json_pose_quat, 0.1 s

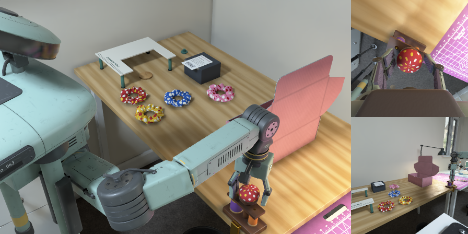R 481 -423 112, 0 0 -100, 19 -98 0, 72. Base. Camera -229 -747 943, 62 50 -60, 63 -78 -1
{"arm": {"position": [0.481, -0.423, 0.112], "rotation": [0.001, -0.996, -0.093, 0.000], "gripper": 0.072}, "base": [0.000, 0.000, 0.000]}

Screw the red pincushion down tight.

{"arm": {"position": [0.481, -0.423, 0.116]}}
